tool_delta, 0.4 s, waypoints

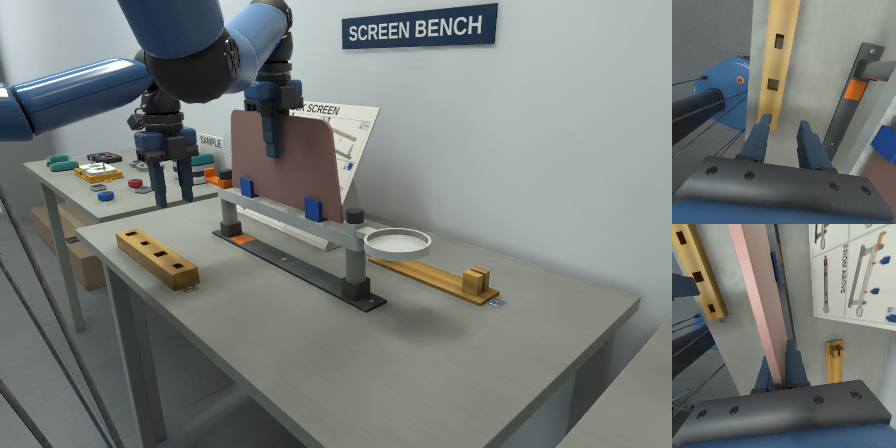R -112 162 872, 0 100 0, 75 0 67, 10. L -303 239 845, 0 100 0, 75 0 66, 39. Base. Camera 387, -1 33 94, 100 2 0

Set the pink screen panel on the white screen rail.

R500500501500500500538 L500500500500500500500 B500500500
